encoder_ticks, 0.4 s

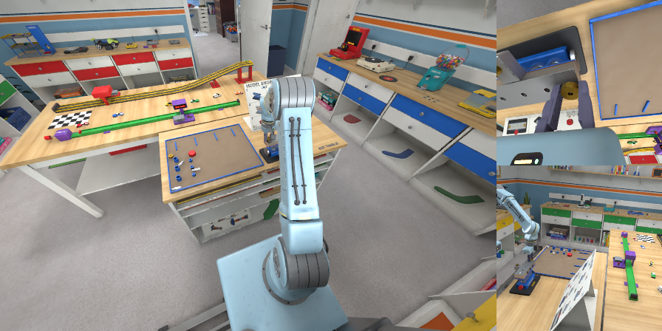R joints 16 43 -2 84 -15 62 -36, 619 -176 137, 0 0 -100, -2 100 0, 24. Torso joints 471. Base. Camera 13 157 696, 62 -24 -75, -35 -93 0
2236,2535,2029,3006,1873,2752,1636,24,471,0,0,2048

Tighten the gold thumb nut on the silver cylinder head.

2140,2564,1864,2970,2002,2788,2146,15,470,0,0,2048
